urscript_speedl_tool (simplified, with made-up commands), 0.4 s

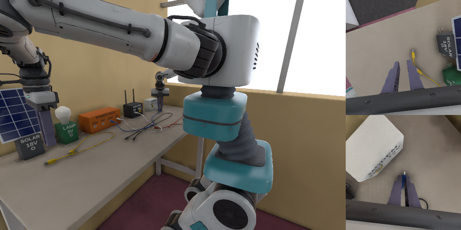R -92 334 1178, -2 98 18, 99 0 12, 9. L -404 248 476, 0 100 0, -79 0 62, 21. Base. Camera 352, 1 30 95, 100 -2 0

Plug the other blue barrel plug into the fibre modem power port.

right: speedl(in_tool([0.028, 0.040, -0.063, 0.19, -0.01, -1.04]), a=5)
right: rq_move(255)
left: speedl(in_tool([0.000, 0.000, 0.000, 0.00, 0.00, 0.00]), a=5)
left: rq_move(214)
set_base([0.000, 0.000, 0.000])
